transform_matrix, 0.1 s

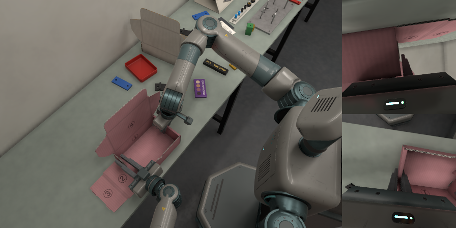R 536 -56 825, 13 -5 -99, 34 94 0, 9. L 642 148 861, 91 -32 -26, 33 94 0, 18. Base. Camera 345 426 1825, 16 -49 -86, -94 -33 1
right matrix: -0.930 0.342 0.134 0.536 0.339 0.940 -0.048 -0.056 -0.142 0.001 -0.990 0.825; gripper: 0.009
left matrix: -0.249 0.329 0.911 0.642 0.083 0.944 -0.319 0.148 -0.965 -0.004 -0.263 0.861; gripper: 0.018
base: 0.000 0.000 0.000

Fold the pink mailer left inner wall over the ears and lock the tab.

right matrix: -0.938 0.319 0.134 0.536 0.316 0.948 -0.044 -0.058 -0.141 0.001 -0.990 0.823; gripper: 0.006
left matrix: -0.262 0.329 0.907 0.646 0.087 0.944 -0.318 0.151 -0.961 -0.005 -0.276 0.886
